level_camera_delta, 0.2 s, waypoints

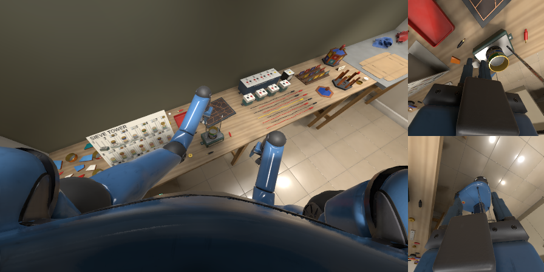R 309 741 270, 0 100 0, 88 0 -47, 69. L -3 705 500, 0 100 0, 94 0 -35, 18. Base. Camera 883, 0 88 48, 100 0 0

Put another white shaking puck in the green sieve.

R500500500 L538480475500508499482 B500500500
